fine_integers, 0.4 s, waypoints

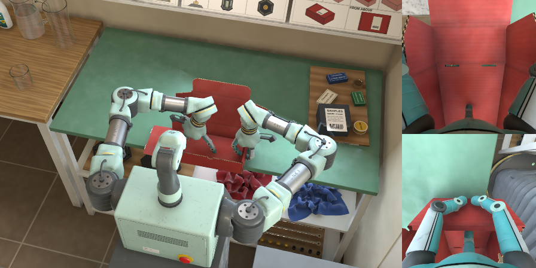R 480 -150 31, 0 -1 -100, -88 47 0, 18, tips 0 -13 147, 11 7 147, -22 12 147. L 476 88 29, -2 30 -95, 87 48 13, 142, tips 0 109 127, 96 -56 128, -95 -55 129. Base. Camera -618 -270 1553, 59 16 -79, 25 -97 -1
47972,-15015,3121,16119,-26882,73,1834,0,-1300,14699,1123,672,14737,-2231,1220,14744,47586,8787,2939,-14758,-25554,-3774,14210,0,10871,12722,9604,-5555,12801,-9520,-5525,12866,0,0,0

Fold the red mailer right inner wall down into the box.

47840,-15053,3188,16221,-27084,-645,17,0,-578,14602,880,524,14723,-2001,1138,14678,47418,8982,2424,-14698,-25215,-4232,14210,0,10933,12659,9717,-5610,12675,-8990,-5387,13297,-4,10,5
